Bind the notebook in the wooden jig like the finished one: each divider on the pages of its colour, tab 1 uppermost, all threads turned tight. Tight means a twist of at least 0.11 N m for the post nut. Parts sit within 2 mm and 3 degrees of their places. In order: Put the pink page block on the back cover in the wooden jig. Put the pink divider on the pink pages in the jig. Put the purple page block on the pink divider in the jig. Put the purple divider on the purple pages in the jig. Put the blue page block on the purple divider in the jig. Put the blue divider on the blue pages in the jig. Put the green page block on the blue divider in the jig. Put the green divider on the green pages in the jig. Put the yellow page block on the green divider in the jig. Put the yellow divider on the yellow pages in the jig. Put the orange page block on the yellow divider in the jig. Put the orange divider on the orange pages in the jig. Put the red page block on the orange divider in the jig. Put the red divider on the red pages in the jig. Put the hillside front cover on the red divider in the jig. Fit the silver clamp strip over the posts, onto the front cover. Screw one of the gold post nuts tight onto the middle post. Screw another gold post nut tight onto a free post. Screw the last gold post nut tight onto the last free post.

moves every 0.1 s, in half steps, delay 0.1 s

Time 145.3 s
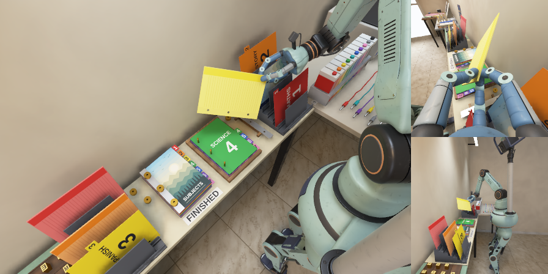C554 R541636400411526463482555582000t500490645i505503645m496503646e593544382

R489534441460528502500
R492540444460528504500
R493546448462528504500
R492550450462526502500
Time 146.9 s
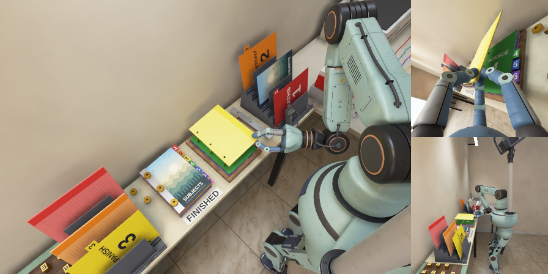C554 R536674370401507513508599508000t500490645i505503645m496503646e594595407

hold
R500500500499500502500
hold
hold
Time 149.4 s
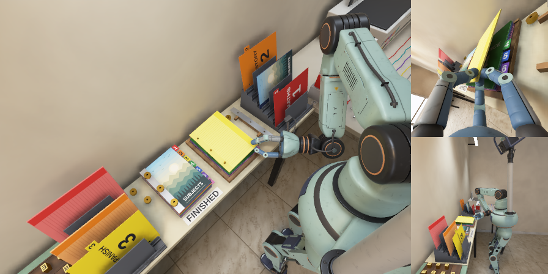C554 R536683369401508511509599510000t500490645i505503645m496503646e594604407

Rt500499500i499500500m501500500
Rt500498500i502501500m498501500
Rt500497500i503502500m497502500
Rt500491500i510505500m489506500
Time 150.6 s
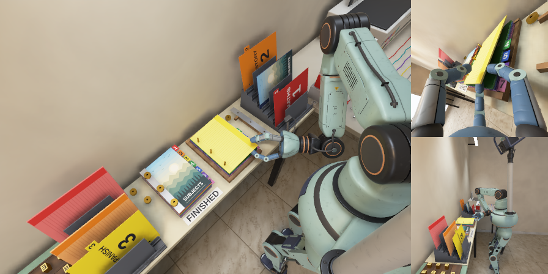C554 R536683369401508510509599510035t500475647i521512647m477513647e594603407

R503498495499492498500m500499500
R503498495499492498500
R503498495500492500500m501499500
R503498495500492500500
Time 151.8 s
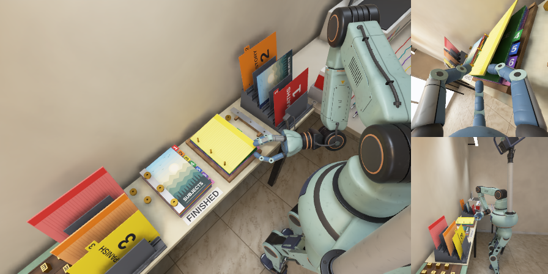C554 R537682366401510494509599511034t500475647i521513646m478512647e597598407

R499500504
R504500509i500499500
R513500514
R519500513i501499500
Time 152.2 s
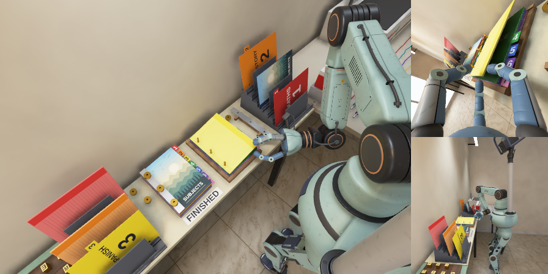C554 R538682367401510494509599511034t500475647i521512646m478512647e597597407

R519500513i501500500
R512498509
R505500503
R502500501
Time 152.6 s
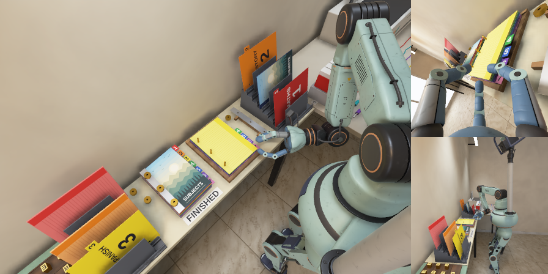C554 R541682369401510494509599511035t500475647i522512646m478512647e602596406

hold
hold
R498492499500498500500t500505500i496498501m505497500
R493482496502498499500
R482466489506494500500t500505500i496498500m506497500
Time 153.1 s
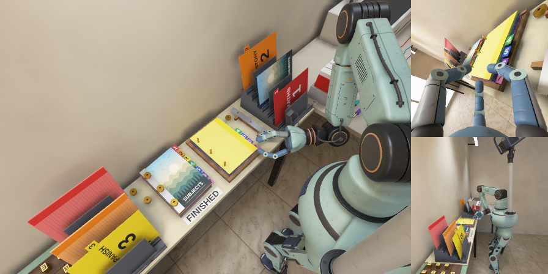C554 R541682369401510493509599511033t500476647i521512647m479512647e602595406

R468454481511490499500t500503499i495498498m505498498
R448444470519484499500t500513494i483491491m516491491
R431440457527478501500t500505498i493496497m507496497
R416446449533474500500t500510496i488493493m513492493
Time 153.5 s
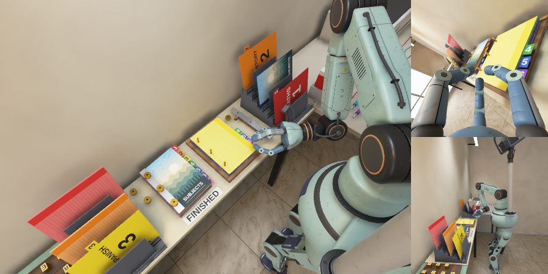C554 R534672365402512487509597520014t500484645i513507644m488507644e591583404

R407454445535470499500t500494503i507504504m493504504
R404460442537470499500i508505505m491505505
R404464440537470499500
R404466440537470499500m496503502
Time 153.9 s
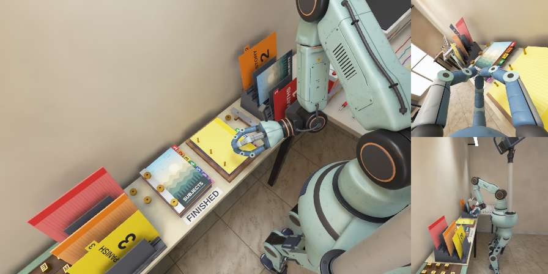C554 R515662353406518470503589546012t500485645i512507645m489506645e564567392

R404468442537470499500
R404468440537470499500
R404470440538470498500
R404470440538472498500
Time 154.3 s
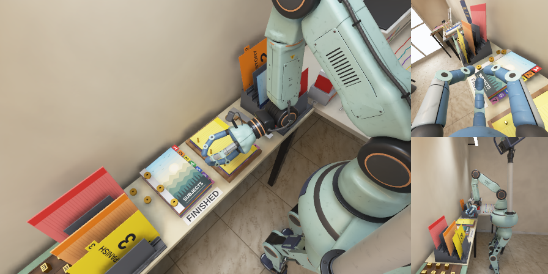C554 R494655338415530456489572569019t500482646i515509647m485509647e545550369

R405470438539472500500
R407472438539472500500
R407474438538470498500
R405478436538470498500
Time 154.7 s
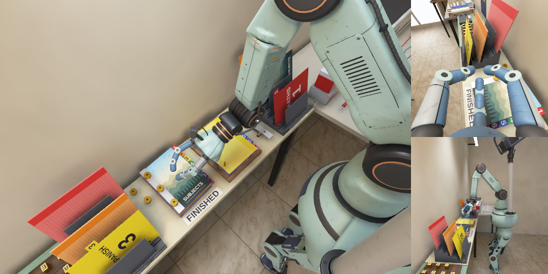C554 R474650324426544449473550582019t500482646i515509647m485509647e541538347

R407486436538472498500
R419502437535476499500
R431516440531478500500
R451530450523482498500
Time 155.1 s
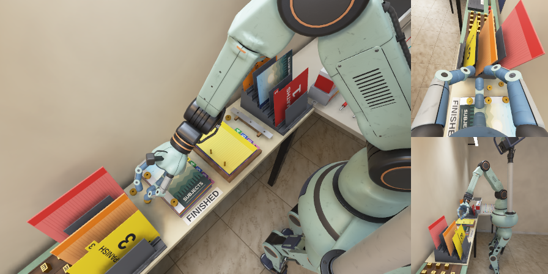C554 R457647312437558448457529585019t500482646i515509647m485509647e538535333

R471540461515488498500
R490538477508494500500
R500532485
R503522495
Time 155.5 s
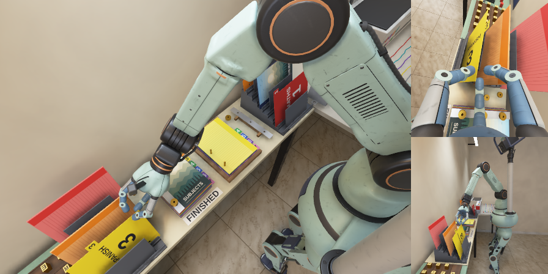C554 R447655301444567451446516583019t500482646i515509647m485509647e531540328

R503514497
hold
hold
hold
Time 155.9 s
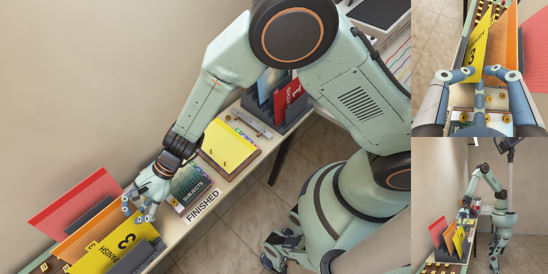C554 R448659300444567451446516583019t500482646i515509647m485509647e529542327

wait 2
Rt500504501i496497500m504497500
hold
Rt500505500i495497500m505497500
Rt500506500i495498500m505497500
Rt500506500i495498500m505497500
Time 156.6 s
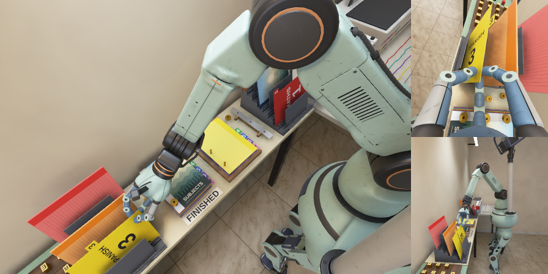C554 R448659300444567451446516583009t500487647i511506647m489506647e529542327

Rt500505500i495497500m505497500
Rt500500499i495497499m506497499
Rt500508496i492495495m509495494
Rt500520488i478487482m523486481
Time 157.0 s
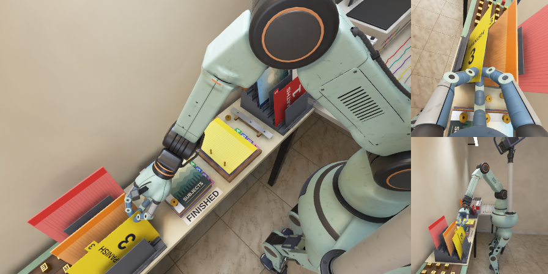C554 R448658300444567451446516583002t500489647i507505647m493504648e529542327

Rt500530479i467481467m533480466
R499496502t500532476i465479463m535479462
R498488506
R499472512t500530477
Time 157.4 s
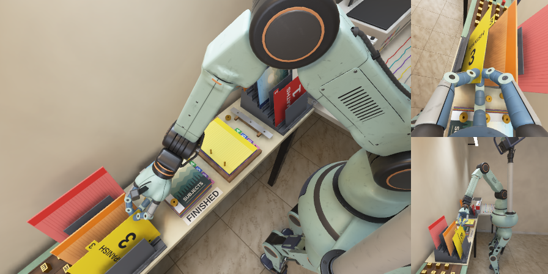C554 R448658300444567451446516583000t500493646i505504645m495504646e529542328

R503456521499500502500
R514448535495502503500
R528446551490504506500
R547454564485508509500
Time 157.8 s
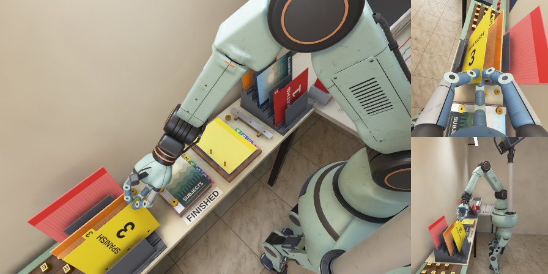C554 R450648306443565450447517583000t500493645i505504645m495504646e534537329

R569468574479512511500
R585486576473514509500
R596500575469518508500
R602512568467522506500
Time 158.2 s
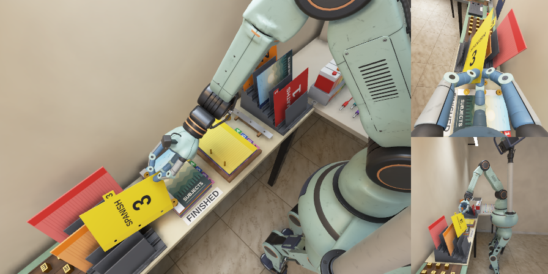C554 R466642322433551446453528584000t500493645i505504645m495504646e544533339

R607520563465526505500
R606526559464528505500
R603530558462528504500m534479464
R597534556460528502500
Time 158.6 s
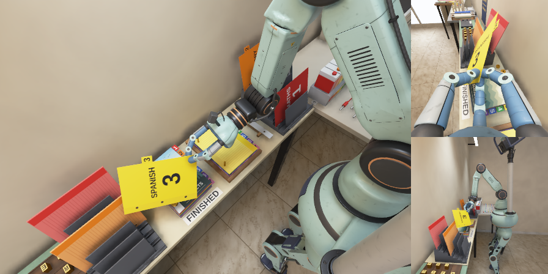C554 R485645334422536449467546583000t500493645i505504645m495504645e549537355

R587536554460530502500
R579536552460532502500
R576538551461532500500
R568536549463532501500
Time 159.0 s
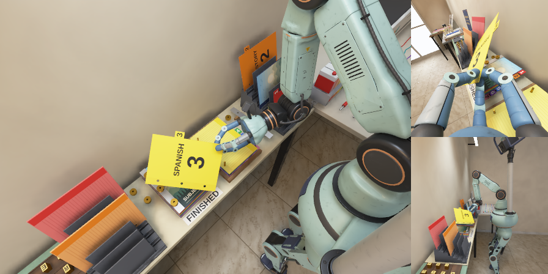C554 R506652349410519462486571569000t500493645i505504645m495504646e556552378

R564536548463534501500
R561536545465534501500
R557534542465532501500
R556536539465534499500
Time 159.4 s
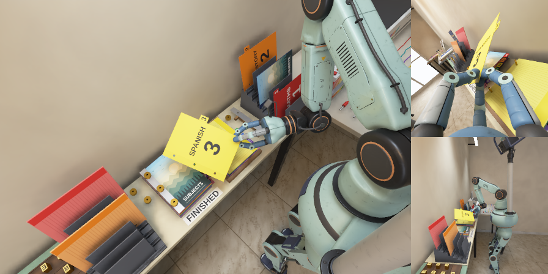C554 R520660360402511482501588548000t500493645i505504645m495504646e570568395

R553536535465534499500
R548538529468532498500
R541538523474530497500
R531532514480524497500
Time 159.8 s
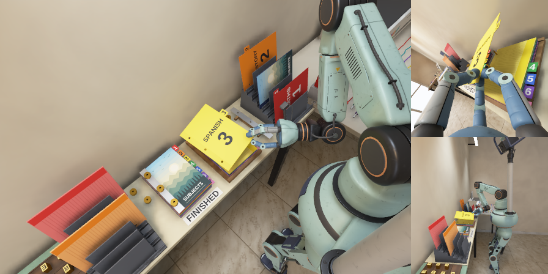C554 R531668368401510504511597523000t500493645i505504645m495504646e586582404

R521524508486516496500
R510516503493508496500
R504508499497504497500
hold
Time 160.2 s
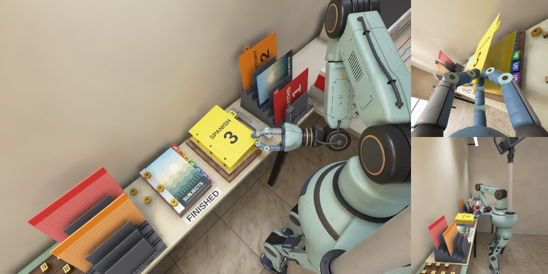C554 R535672369402513513515598513000t500493645i505504645m495504646e592589406

hold
hold
R498506499
R498514501
R499520502
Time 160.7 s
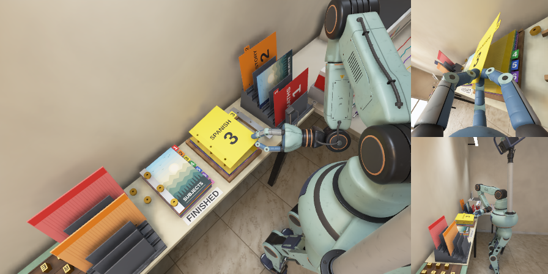C554 R535674369402514514515598513000t500493645i505504645m495504646e592590406

R500524500
R500520500
R500514500
R500514500
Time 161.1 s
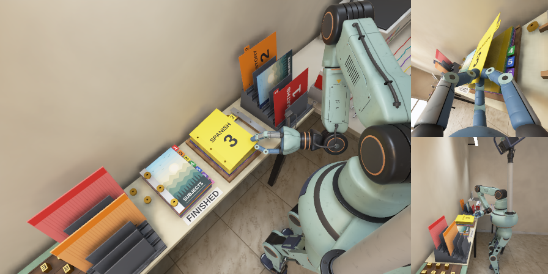C554 R535678369402513514515598513000t500493645i505504645m495504646e592595407

R500518500
R500516500
R500512500
R500506500
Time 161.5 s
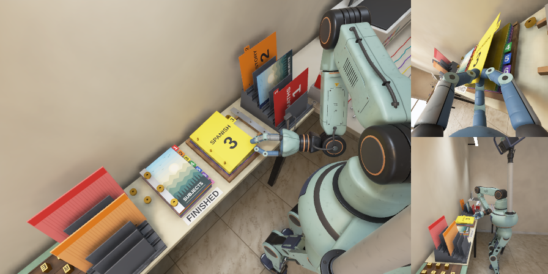C554 R535681369402513514515598513000t500493645i505504645m495504646e592599407

hold
hold
Rt500523484i473483475m528483474
Rt500508495i489494493m511494493
Rt500499500i501500500m499500500
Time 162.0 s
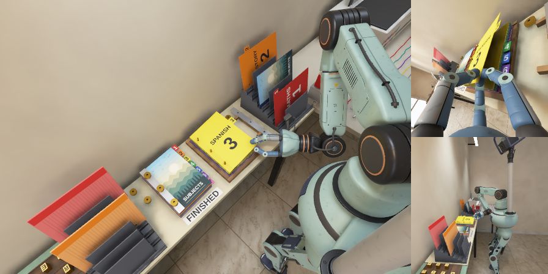C554 R535682369402514514515598513000t500493646i505504645m495504646e592600407

Rt500497500i502502500m498502500
Rt500496500i504502500m496502500
Rt500484499i514508500m486508500
Rt500484500i514507500m486507500
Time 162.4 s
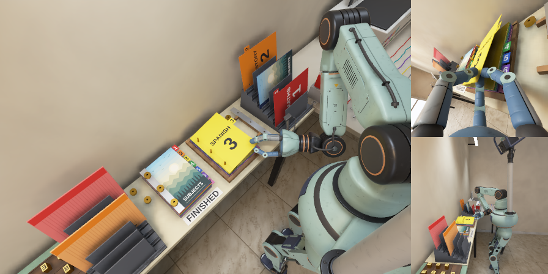C554 R535682369402514514515598513004t500489646i508506646m492505646e592600407

Rt500490501i511506501
Rt500497501m494503501
hold
hold
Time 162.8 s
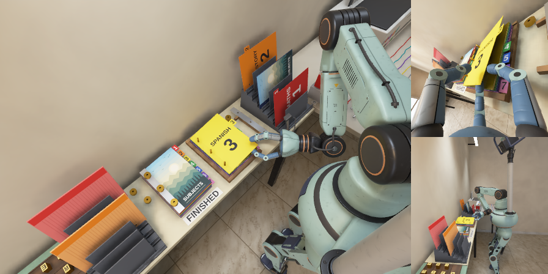C554 R535682369402513514515598513035t500474647i521513646m479513647e592600407

R501500498500498500500i501500500m499500500
hold
R501500496500496500500
R503498495498494499500
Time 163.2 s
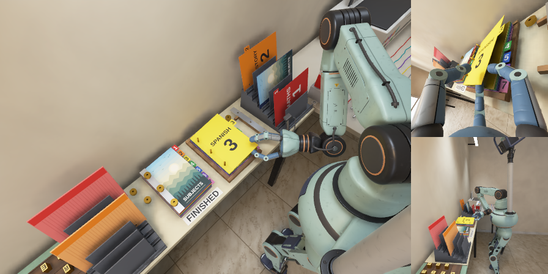C554 R535682369402514513515598513036t500474647i522513647m478513647e592599407

R503498495498492499500
R503500495500492500500
R503498495500492500500
R503498495499492498500
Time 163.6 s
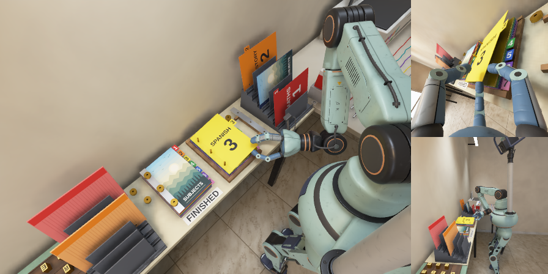C554 R536682368401514507515598513036t500474647i522513647m478513647e594598407

R502500494499492498500
R502500494500494500500
R502498494500494500500
R503498495498492499500
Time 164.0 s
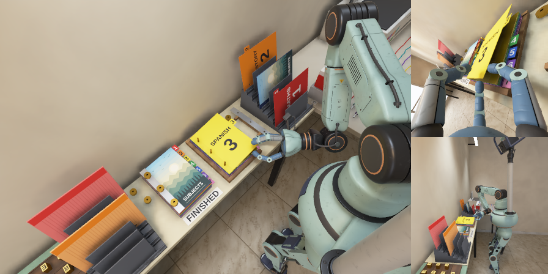C554 R536681366401515502515598513036t500474647i523513647m478513647e595596407

R503498497498492499500
hold
R498500499500498500500
R498500501500498500500
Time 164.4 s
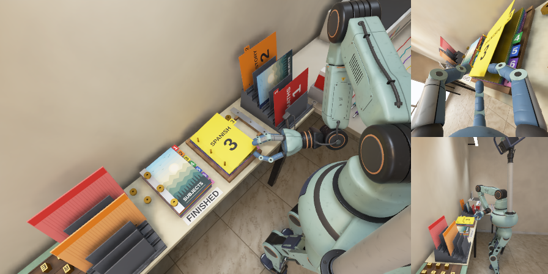C554 R537681365401515497514598513036t500474647i523513647m478513647e596594407

R499500504
R500500506
R510500511
R519500515
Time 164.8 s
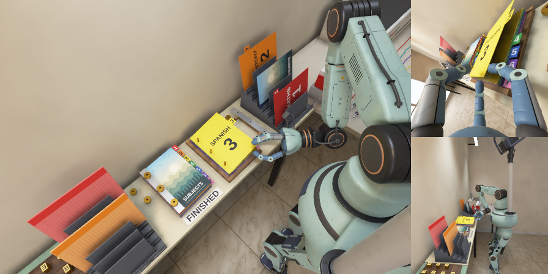C554 R537681366401515496514598513036t500474647i522513647m478513647e595593406

R519500513
R514500510
R507500506
hold
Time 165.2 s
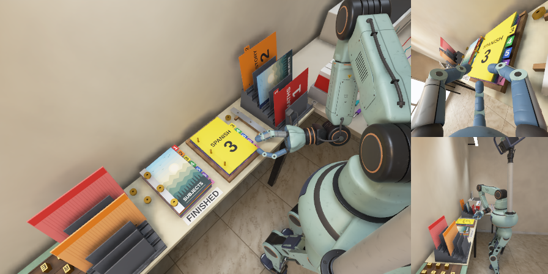C554 R540681369401515497514598513036t500474647i522513647m478513647e600592406

hold
R498490499t500506500i496497500m505497500
R495480497502498499500
R482464491506494500500t500506500i496497500m505497500
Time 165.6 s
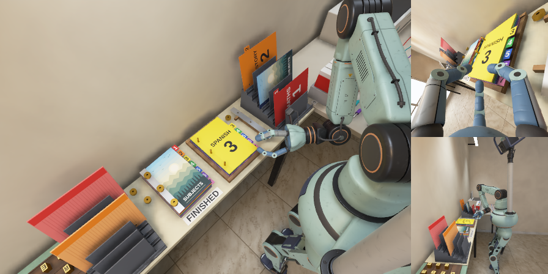C554 R540680369401515496514598513031t500477647i521512647m480512647e600591406

R467450485513488499500t500504500i495498500m504498500
R444440477521482499500t500508496i490494495m510494495
R426436468527476501500t500501500i497499500m502499500
R411442462531470500500
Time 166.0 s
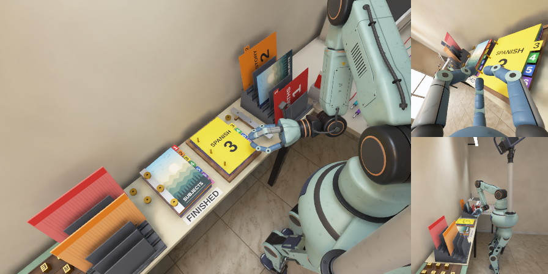C554 R531668365402517488513595527014t500485645i513507645m488507645e589578403

R402450458535468499500i503502502
R399454453537468499500
R399460451537470499500
R399462451537470499500
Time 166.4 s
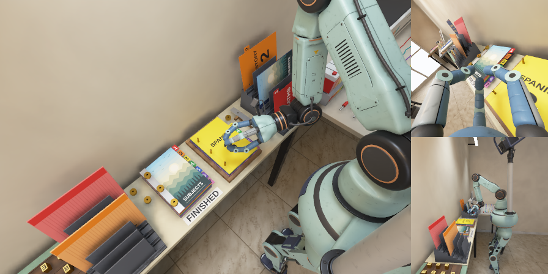C554 R512659356407523472506586550019t500482647i515509646m485509647e563559387

R399462451537470499500
R396462448538468498500
R396464446540468498500
R396464446540470498500
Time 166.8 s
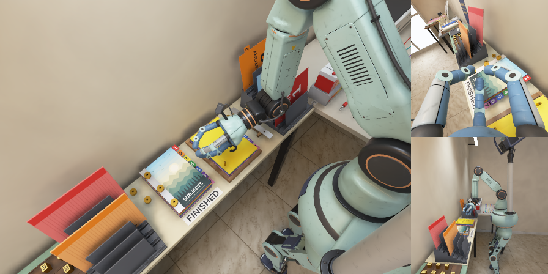C554 R490651344416533458491569572019t500482647i515509646m485509647e549543364

R398466446538470498500
R396466446540470498500
R398470446540470498500
R399474444538470496500
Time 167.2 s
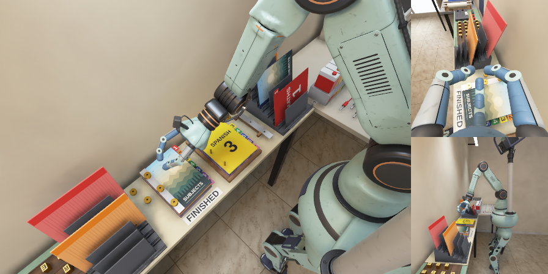C554 R466643330428550451471542586019t500482647i515509647m485509647e545534345

R399480442538470496500
R411496446535474499500
R423512447531476500500
R443528456525482498500
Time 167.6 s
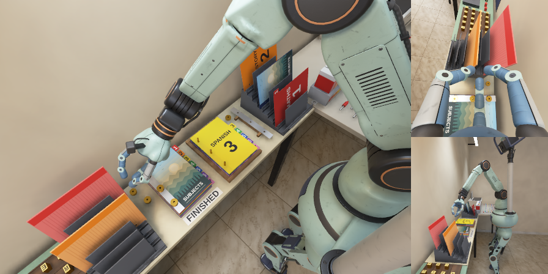C554 R445641317440565453452519586019t500482647i515509647m485509647e540534334

R464540464517488498500
R485540478508494500500
R497536487
R502524494
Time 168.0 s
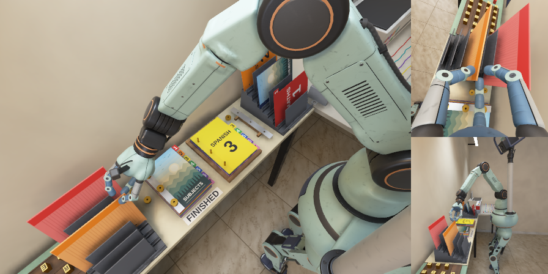C554 R439649310445570455445510583019t500482647i515509647m485509647e532540330

R502514499500500500500
hold
hold
hold
R500500500
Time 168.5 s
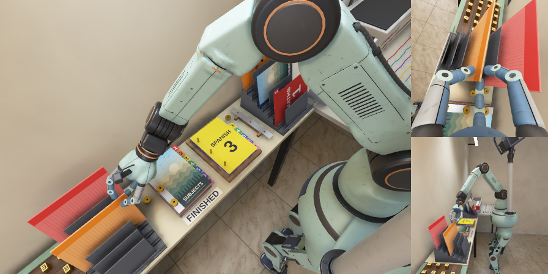C554 R439652309445570455445509583019t500482647i515509647m485509647e530541330

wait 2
R500502500
R498502499
R498502499
R498504499
hold
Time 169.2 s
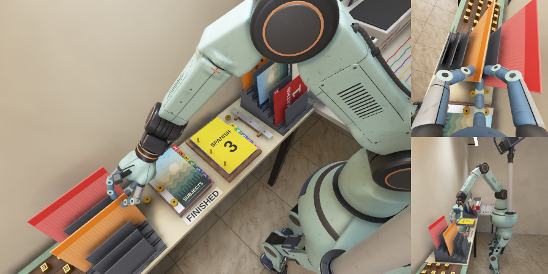C554 R439652309445570455445510583019t500482647i515509647m485509647e530542330

R500500500
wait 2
Rt500505500i496498500m505497500
hold
Rt500506500i496497500m505497500
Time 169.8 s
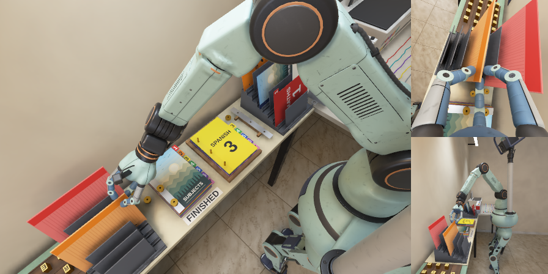C554 R439652309445570455445509583018t500483647i515509647m486508647e529542330

Rt500506500i496497500m505497500
Rt500501500i496497500m505497500
Ri495497500m506496499
Ri494497499
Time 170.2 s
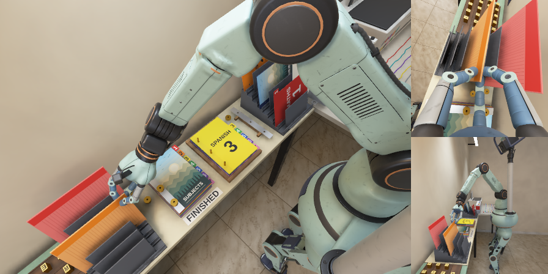C554 R439652309445570455445510583007t500488648i510506647m491506648e529542330

Ri494497499
Rt500514493i485491490m516490489
Rt500526484i472484475m529483474
R500498500t500533475i464479461m537478459
R499490502t500532477i466480463m537479461
